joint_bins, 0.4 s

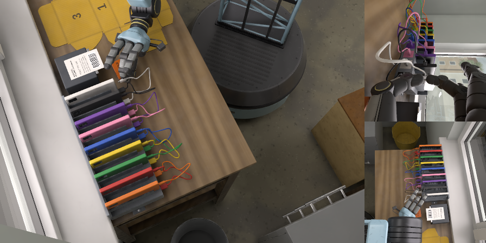R joints 50 74 0 119 -60 -95 -9, 606 -286 830, 99 15 -3, 4 -3 100, 4, tips 0 -15 158, 30 94 177, 0 12 161, -30 94 177. Torso joints 564. Camera 1074 107 2052, -31 -13 -94, -38 92 0

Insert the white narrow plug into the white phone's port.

128 128 128 127 128 129 129 0 128 128 128 128 128 128 128 128 128 128 128 128 128
